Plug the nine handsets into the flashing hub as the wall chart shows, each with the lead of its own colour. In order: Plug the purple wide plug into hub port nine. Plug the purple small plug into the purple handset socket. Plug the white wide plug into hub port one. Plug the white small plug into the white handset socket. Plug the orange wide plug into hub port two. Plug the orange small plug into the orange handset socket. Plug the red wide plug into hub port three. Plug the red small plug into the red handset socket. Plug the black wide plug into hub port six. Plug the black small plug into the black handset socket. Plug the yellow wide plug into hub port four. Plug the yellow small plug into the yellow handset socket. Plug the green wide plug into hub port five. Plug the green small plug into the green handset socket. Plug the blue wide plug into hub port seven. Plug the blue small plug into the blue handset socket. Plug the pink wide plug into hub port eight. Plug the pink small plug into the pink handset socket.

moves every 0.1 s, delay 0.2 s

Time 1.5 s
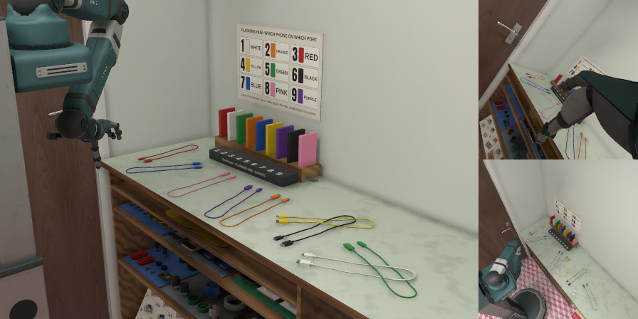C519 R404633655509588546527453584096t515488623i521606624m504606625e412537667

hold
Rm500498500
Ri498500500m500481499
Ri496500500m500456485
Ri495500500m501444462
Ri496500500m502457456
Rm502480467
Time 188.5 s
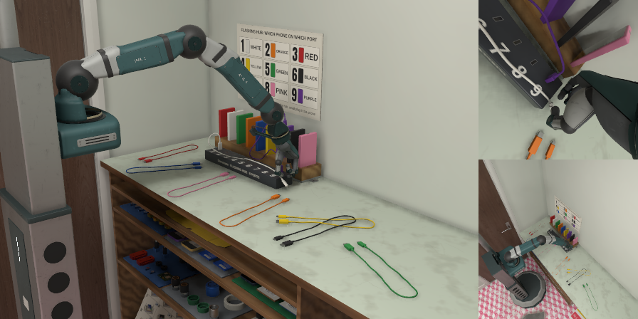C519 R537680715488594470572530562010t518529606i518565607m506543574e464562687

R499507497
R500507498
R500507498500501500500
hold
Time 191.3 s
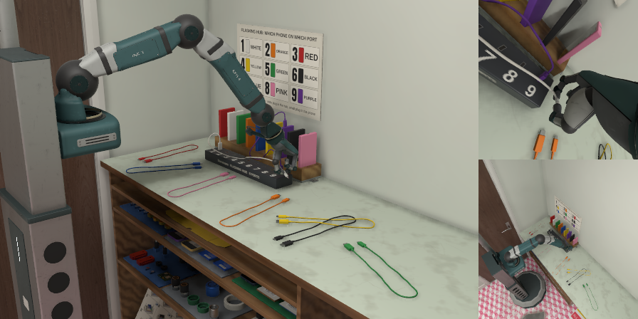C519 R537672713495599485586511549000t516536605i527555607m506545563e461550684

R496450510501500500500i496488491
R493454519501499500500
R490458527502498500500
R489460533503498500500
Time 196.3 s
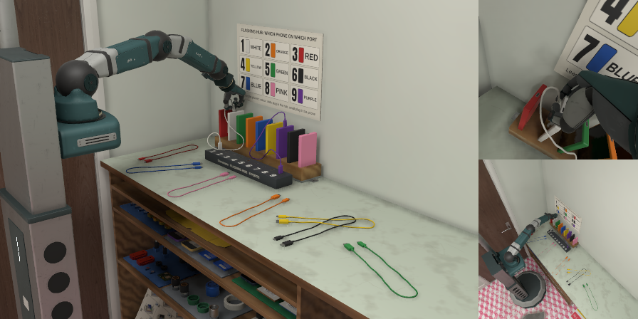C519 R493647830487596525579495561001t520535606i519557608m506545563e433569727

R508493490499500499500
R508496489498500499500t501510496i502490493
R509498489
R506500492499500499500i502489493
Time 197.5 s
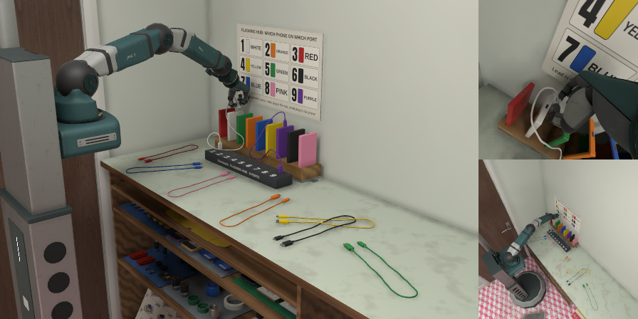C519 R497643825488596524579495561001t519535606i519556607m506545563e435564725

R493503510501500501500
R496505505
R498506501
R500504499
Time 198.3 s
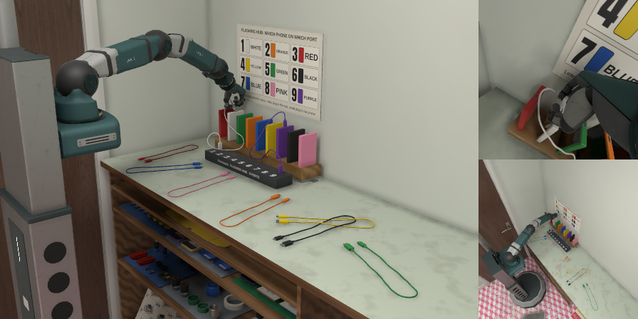C519 R493647830487596526580495560001t519535606i519556606m506545563e434569727

R504500495499500500500
R504500494
R503501495
R502502497500500500500
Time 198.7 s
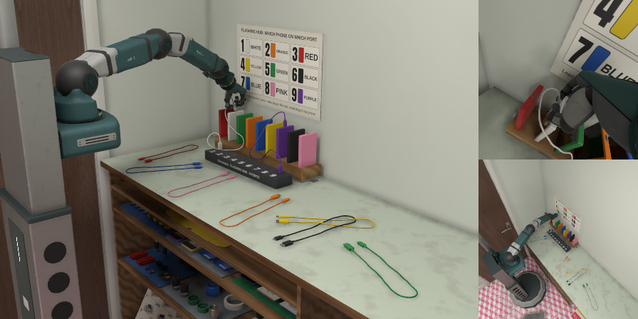C519 R494646829487596525580495560001t519535606i519556606m506545563e434568726

Rt499507497i501494498
Rt499508496i501493497
Rt498501502i500499503m500498511
Rt498502502i499498502
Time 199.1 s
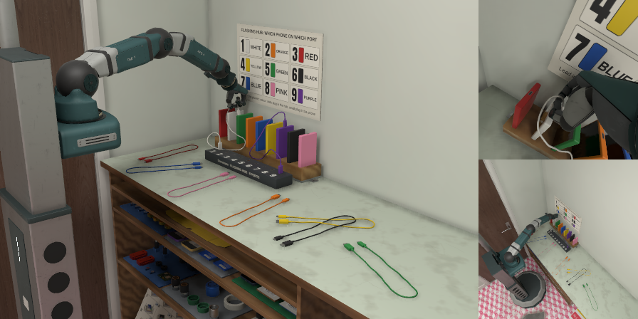C519 R495646828487596525580495560000t520540604i520551605m506545563e434567726

Rt499503501i499498501
Rt499505500i500496499
Rt500506499
Rt500506499
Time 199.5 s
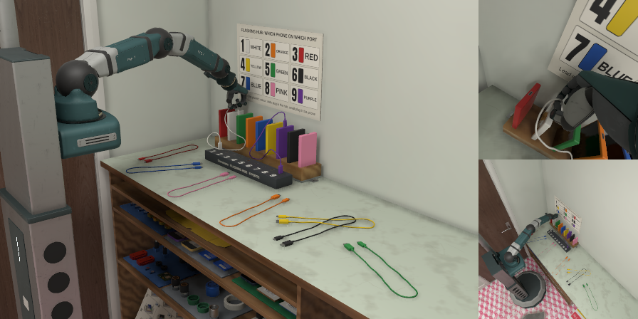C519 R495646828488596525580495560000t518540607i519551608m506543573e434567726

Rt500503498i500498499
Rt501508494i501493495m500500499
Rt502513491i503489492m500500497
Rt502515490i503486490
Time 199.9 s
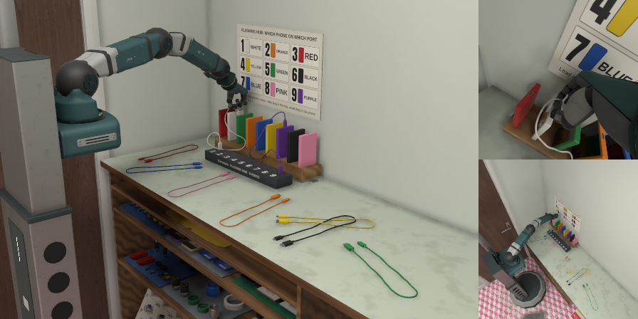C519 R495646828488596525580495560000t517541609i519552609m506543574e434567726

Rm500500497
Rm500500497
Ri503487491m500500497
Rm500500497
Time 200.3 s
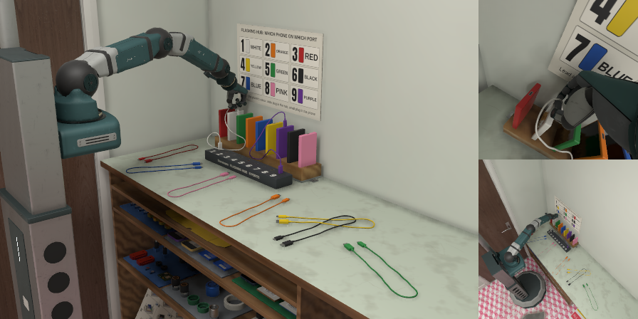C519 R495646828488596525580495560000t518542607i519551608m506543570e434567726

Rm500500497
Rm500500497
Rm500500497
Rm500500497
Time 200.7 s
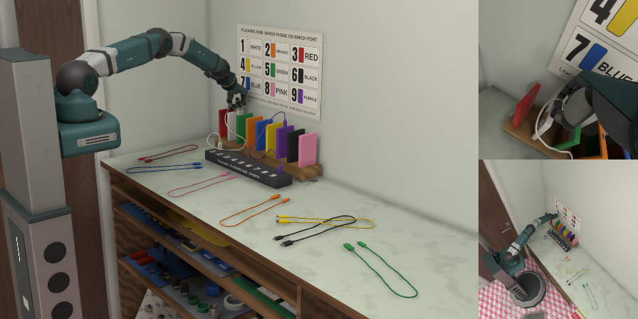C519 R495646828488596525580495560000t517542607i519551608m507543567e434567726

Rm500501498
R499495499t502513492i503488492
R497486498t502511493i503489493m500501499
R497486498i502490494m500501499
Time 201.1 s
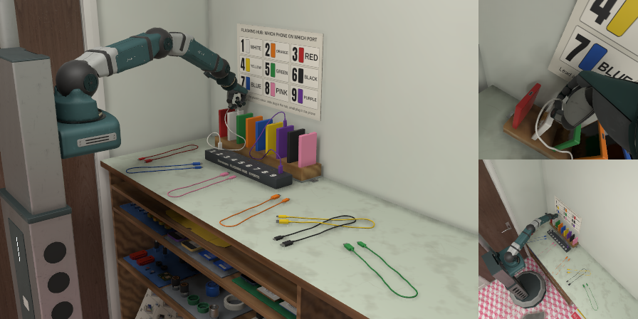C519 R495646828487596525580495560000t517542607i519551608m507544563e434567726

Rt501510494i502491494
Rt501509494
Rt501508495i501492495
hold
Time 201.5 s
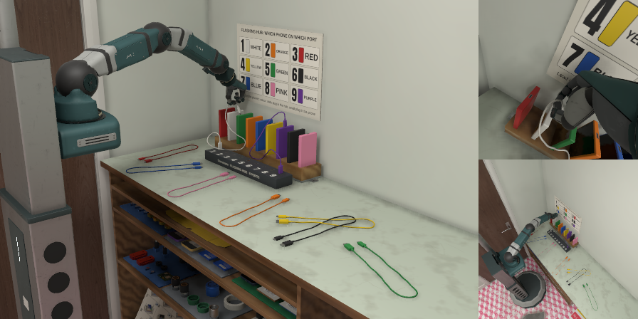C519 R494642827487596525580495560000t517542607i519551608m507545563e434563725

hold
Ri497494496
hold
hold
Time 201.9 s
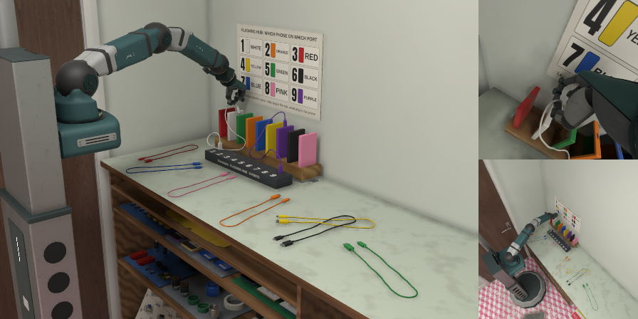C519 R494642827487596525580495560000t517542607i524549607m507545562e434563725

hold
hold
R498490498
R496479496
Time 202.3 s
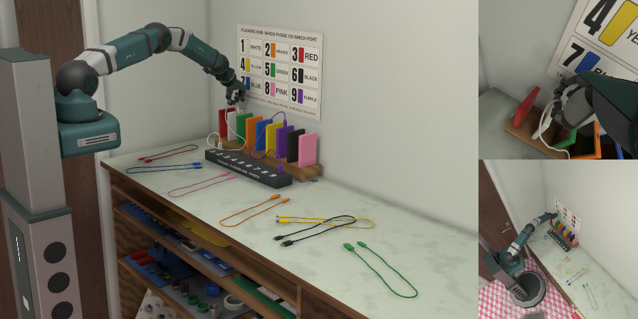C519 R494642827487596525580495560000t517542607i523550608m507545562e434563725

R495472496
R495471496
R496468497
R497465495
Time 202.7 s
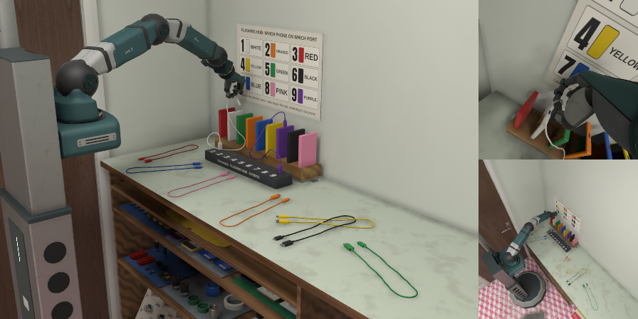C519 R493633826487596525580495560000t517542607i523550608m507545562e433556724

R497469484499499499500
R497477472498499498500
R496486464497499498500
R495493461497499498500
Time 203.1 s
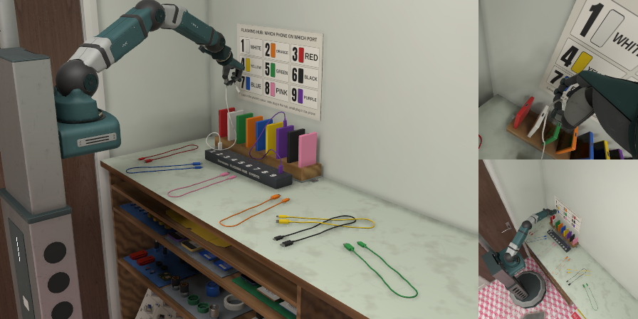C519 R491619819489596524579494561000t517542607i523550608m507545562e429540717

R495501460497500498500
R496506460497500499500
R496511461497500499500
R496514462497499498500
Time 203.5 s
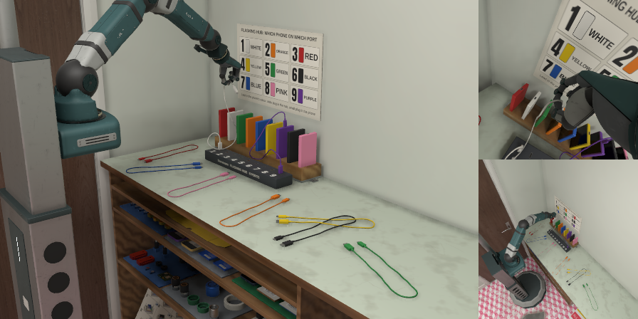C519 R489618804491597521578493562000t517542607i523550608m507545562e427530710

R496517463497499498500
R496519464497500499500
R496520464497500499500
R497520464497500499500
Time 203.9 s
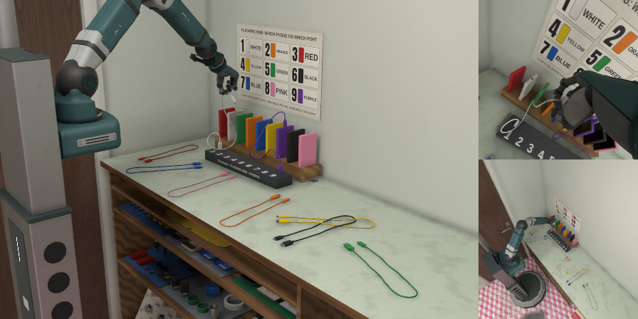C519 R487626786494598517578494562000t517543607i523550607m507545562e426522702

R497519464497500499500
R496519464497501499500
R496519464497501499500
R496519464497501498500
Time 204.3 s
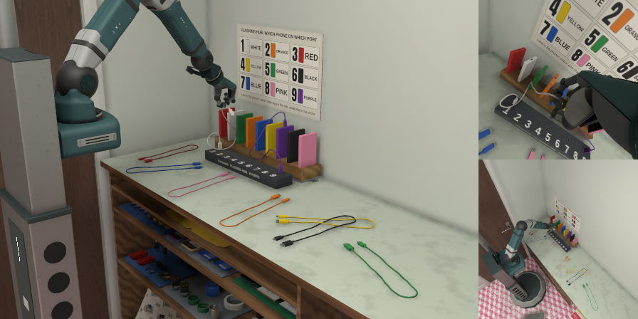C519 R486633772496599514578494562000t516543607i523550607m507545562e426520699

R497520464497501498500
R497521465497501499500
R497523466497501499500
R497525467498501499500
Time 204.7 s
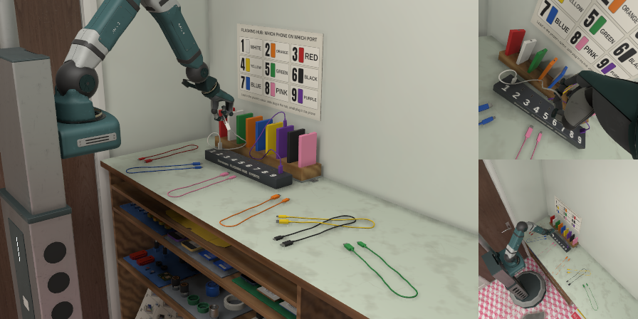C519 R484642757499599510579495561000t516543606i523550607m507545562e428519696

R497527469498502499500
R497528470497502499500
R498529471497502499500
R498529471498502499500
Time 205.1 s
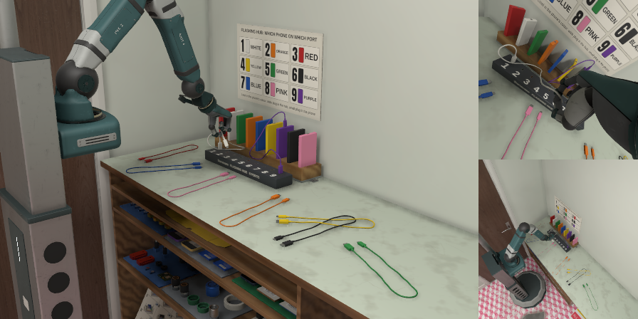C519 R483654741501600506580496559000t516543606i523550607m507545562e434523695

R497529471498502499500
R497530473498502499500
R498532476498502499500
R500533479498502499500
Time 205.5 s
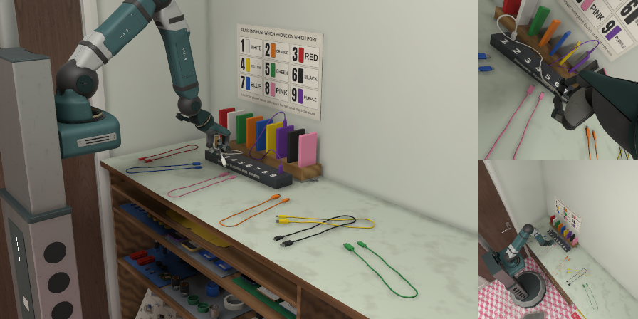C519 R481667730502600503582496557000t516543606i523550607m507545562e442530696

R504529482499503500500
R506524484500504500500
R507519485500504500500
R508516485500504500500
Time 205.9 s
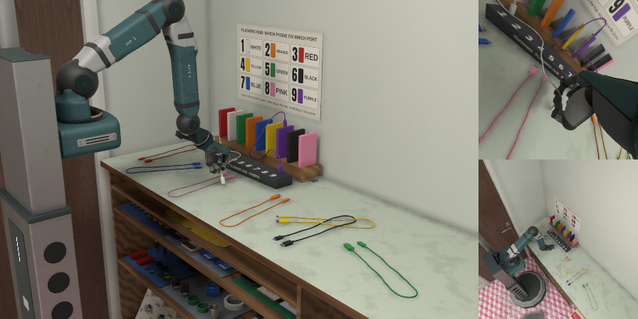C519 R482680722503600502584497554000t516543606i523550607m507545562e450540696

R508515485500504500500
R507514487500503500500
R505518487499503501500t503507497
R506521488499503501500i498495498
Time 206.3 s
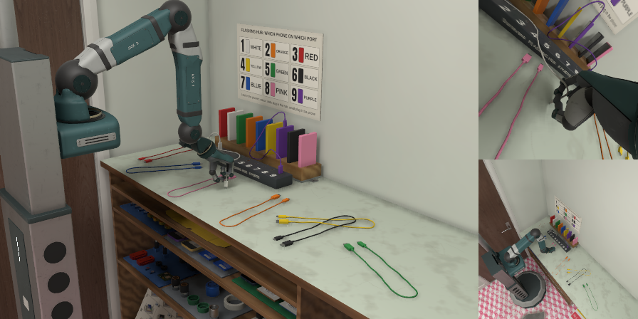C519 R485683717504600503587495549000t516543605i523549606m507545562e453544695

R504510493
hold
Ri499494496
hold
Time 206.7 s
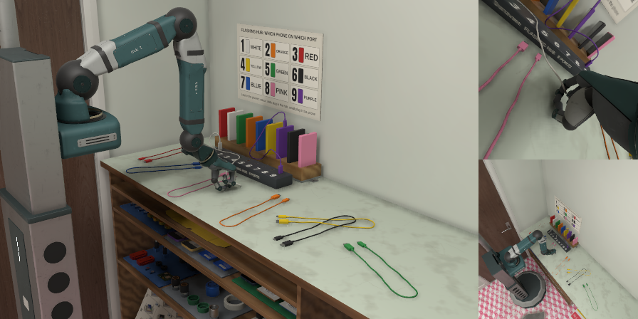C519 R487689714503600502588496547000t515543606i522550608m507545562e457549693

hold
R500500500
hold
hold
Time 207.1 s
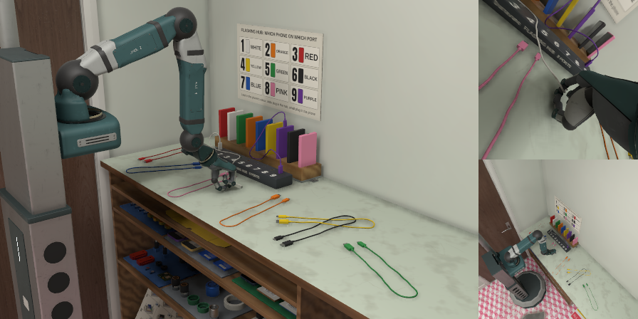C519 R487689713503600502588496547000t516543606i523550607m507545562e457549693

hold
hold
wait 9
R500497500
R500493500t502500503i497499502m500499503
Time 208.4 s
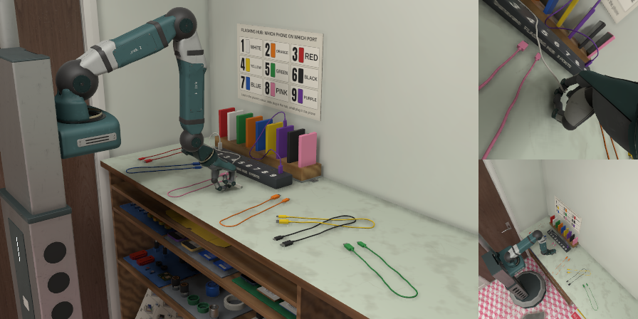C519 R487689713503600502588496547000t516543606i523550607m507545562e457549693

R500491500t500481515i495517514m500499506
R500492500t499466517i495535517m500498508
Rt499464513i495539513m500500506
R501498500t500474505i496532504m499500507
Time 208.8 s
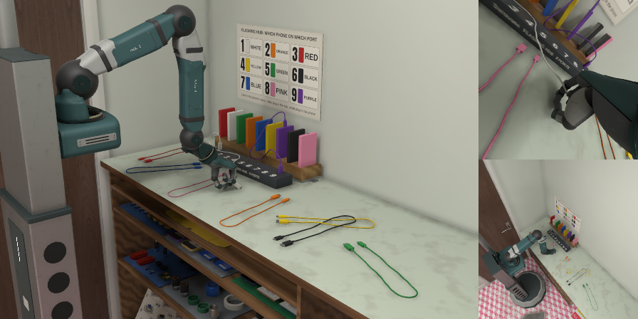C519 R487686713503600502588496547000t516539611i520553612m507544565e456547693

R502499501t498486501i498513500
R504499502t499490500i499503500m500500503
R505497503t500496500i500498500
R505494503t501499500
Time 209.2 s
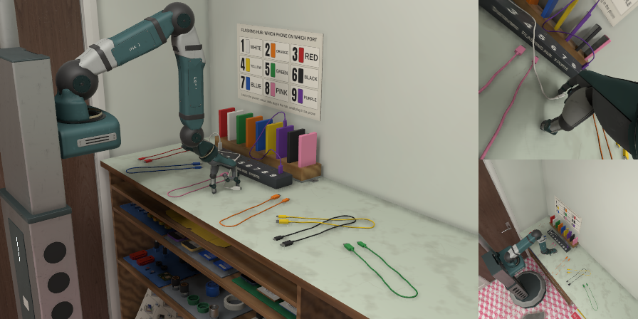C519 R487685714503600502588496547050t515504625i515594625m506544574e455546692

R503491502
R502488501
R501487500t500501500
R501487500
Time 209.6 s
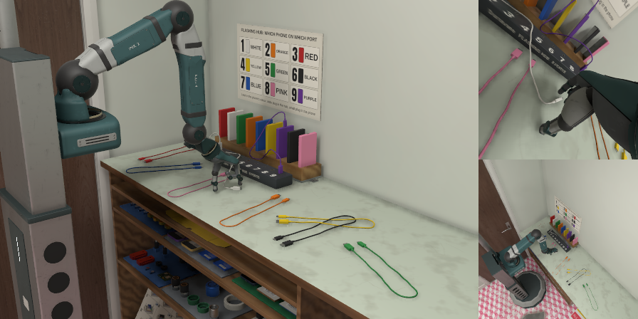C519 R489683715503600502588496547052t515501624i515592625m506544574e454544692

R500492501
hold
R500500500
hold
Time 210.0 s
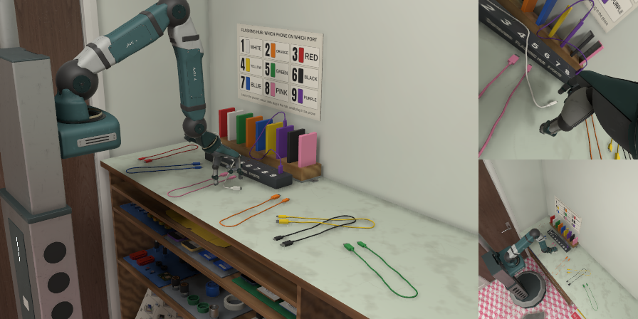C519 R489678715503600502588496547051t515501624i515592625m506544574e452539691

R500500500499499500500t500503499i500496497
R501500500497494497500t501508494i501487484
R503501501494490494500t501511486i501487483
R504501501493488492500t501511484i501490486
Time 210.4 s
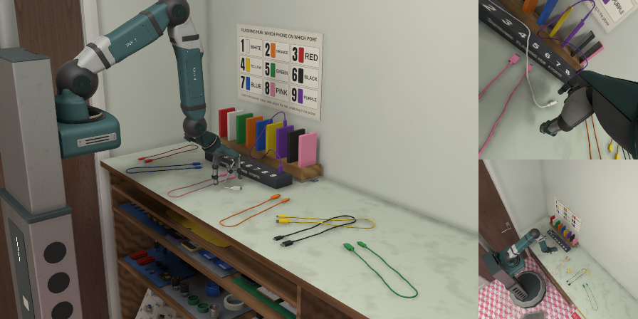C519 R489678715504600501587496548048t515503624i515589624m506544574e452539691

R504501501493488491500t500509487i501491495
R503501501493488492500t501512493i501490499
R503501501492488492500i502488500
R504501502492488491500t501511499i500495500
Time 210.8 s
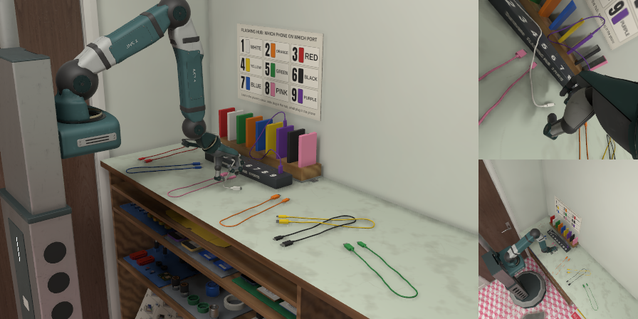C519 R492678715518598491575492565024t516518607i517571608m506544574e453541692

R504501502492488491500i501496500
R503501501492488491500t500503501i500499500
R503502501492489491500t500495500i501496499m500500499
R503502501492489491500t500498500i500499500m499500500
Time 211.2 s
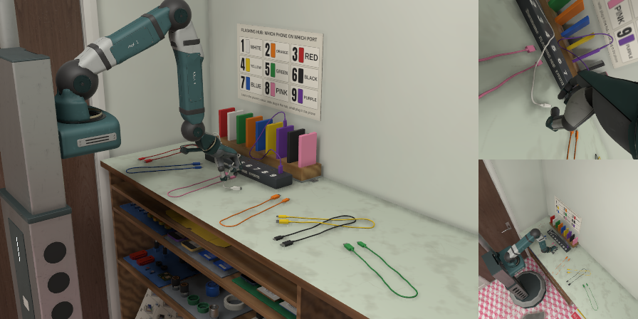C519 R494678715533593485561492579010t517529606i518565608m506544574e453543693

R503501501492489491500t500499499
R503501501492489491500t500503499i500498499m500500499
R503501501492490492500t500501500i500499500m501500500
R502501501495494495500t500502500i500497499m500500499
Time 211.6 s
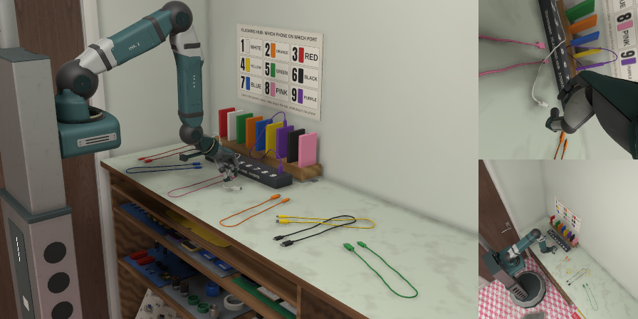C519 R496679716546587481548494588012t517527606i518564608m506544574e454545694

Rt501502501i500501501m500500501
hold
R500500500500500500500
R500502500t500501500
R501512499498499501500
